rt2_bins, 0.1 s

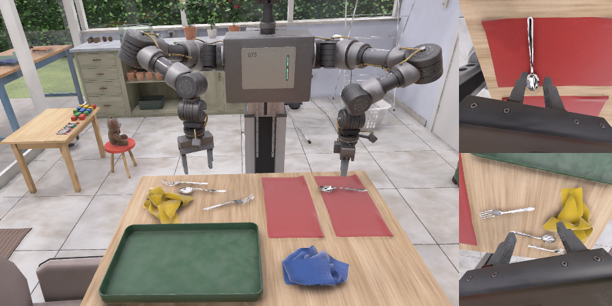R 507 -253 182, 0 0 -100, 42 -91 0, 76. L 401 273 102, 0 0 -100, 98 -21 0, 30. Base. Camera 1459 -66 756, -88 -7 -48, -6 100 -4

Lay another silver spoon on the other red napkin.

0 123 128 125 128 129 139 87 130 126 131 128 128 116 186 128 128 128
